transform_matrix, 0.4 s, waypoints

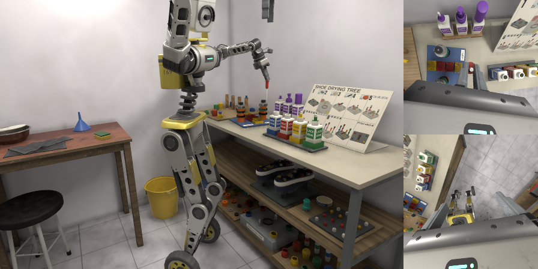R 407 -225 1345, 0 0 -100, 0 -100 0, 110. L 321 422 1084, 34 22 -91, 52 -86 -1, 12. Base. Camera 542 -1181 1231, -36 88 -30, 93 37 -4
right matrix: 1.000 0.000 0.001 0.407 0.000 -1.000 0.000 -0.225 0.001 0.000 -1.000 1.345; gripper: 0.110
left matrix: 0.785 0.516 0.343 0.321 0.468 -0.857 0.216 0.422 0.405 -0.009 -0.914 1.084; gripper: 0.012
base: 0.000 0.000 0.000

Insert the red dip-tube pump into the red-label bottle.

left matrix: 0.877 0.273 0.395 0.404 0.249 -0.962 0.111 0.292 0.410 0.001 -0.912 1.079; gripper: 0.000
